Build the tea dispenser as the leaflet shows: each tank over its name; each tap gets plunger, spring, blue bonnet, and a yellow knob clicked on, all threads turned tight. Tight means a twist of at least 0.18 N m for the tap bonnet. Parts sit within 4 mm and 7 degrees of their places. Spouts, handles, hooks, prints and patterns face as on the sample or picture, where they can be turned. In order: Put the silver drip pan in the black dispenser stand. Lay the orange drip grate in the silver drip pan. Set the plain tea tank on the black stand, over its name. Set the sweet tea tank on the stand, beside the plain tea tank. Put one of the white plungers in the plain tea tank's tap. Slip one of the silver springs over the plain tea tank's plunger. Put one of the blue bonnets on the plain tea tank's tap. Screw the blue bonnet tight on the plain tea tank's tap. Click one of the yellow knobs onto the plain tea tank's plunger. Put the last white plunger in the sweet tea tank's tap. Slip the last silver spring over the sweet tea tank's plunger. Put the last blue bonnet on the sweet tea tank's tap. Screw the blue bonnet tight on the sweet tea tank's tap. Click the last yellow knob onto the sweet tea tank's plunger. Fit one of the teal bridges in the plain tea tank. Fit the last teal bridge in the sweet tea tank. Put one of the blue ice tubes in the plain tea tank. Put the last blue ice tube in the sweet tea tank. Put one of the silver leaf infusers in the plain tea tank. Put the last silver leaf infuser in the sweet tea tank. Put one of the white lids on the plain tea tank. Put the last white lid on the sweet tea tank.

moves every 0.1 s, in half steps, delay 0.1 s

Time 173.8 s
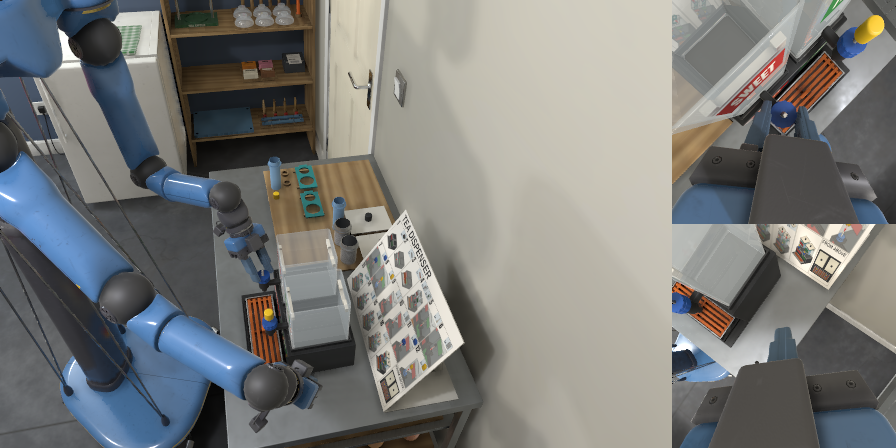C544 R491749384531582548584500445000e405695397 L458757463534587463426500432034e375725530

L500500500501470502500
L500500500501442502500
L502498499500426500500
L500498500500420500500
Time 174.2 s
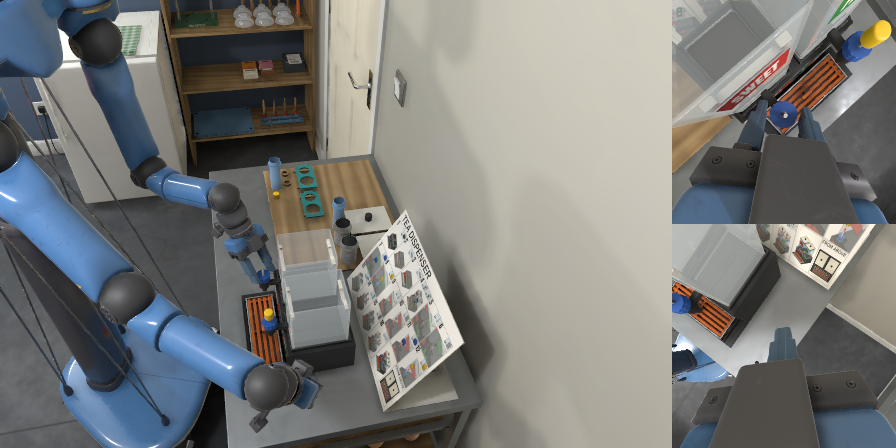C544 R491749384531582548584500445000e405695397 L458757463542587474448500415044e374725528

L500498500500418500500
L500500500500418500500
L501500502500418500500
L501498502500418500500
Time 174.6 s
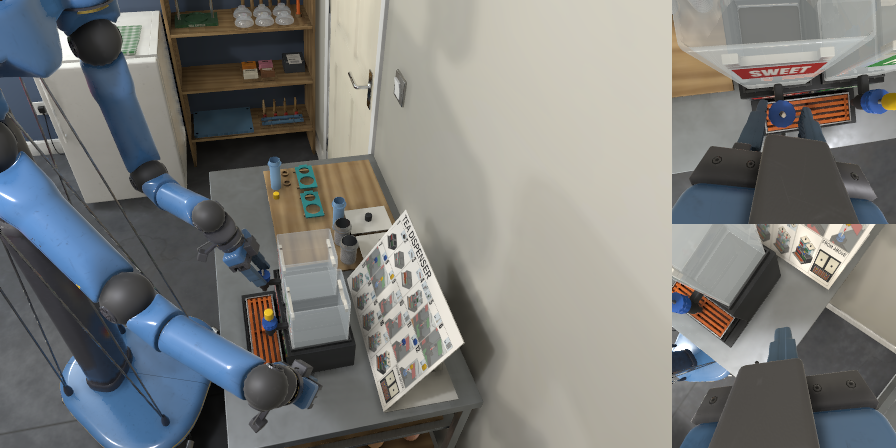C544 R491749384531582548584500445000e405695397 L458757463549587504508500400044e379722518

L500498500500418500500
L498498501500418500500
L498498501500418500500
L498500501500418500500
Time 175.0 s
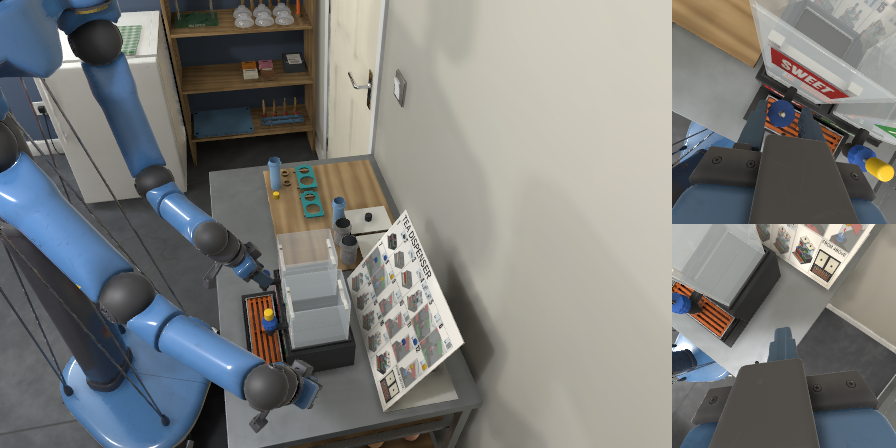C544 R491749384531582548584500445000e405695397 L458757463538587533565500424044e388715505

L501500502500422500485
L500498500500436500500
L498498501499454498500
L498500501497476499500
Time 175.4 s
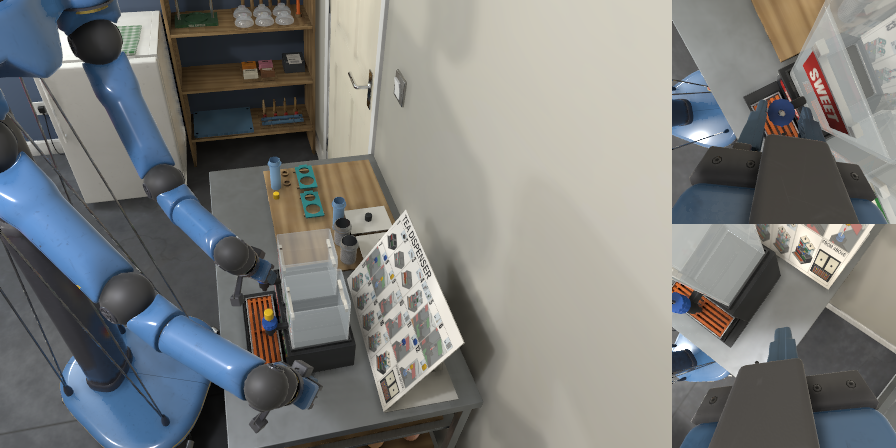C544 R491749383531582548584500445000e405695397 L458757463516586548595500468036e398707496

hold
L499500503500500500500
hold
hold
